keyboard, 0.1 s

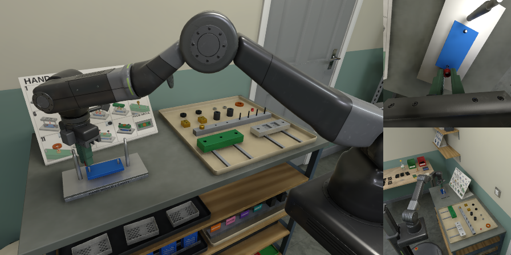R -297 417 549, 1 100 0, 85 0 -53, 14. Base. Camera 499, 1 48 88, 100 -3 0

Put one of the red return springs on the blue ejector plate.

> f1 x13
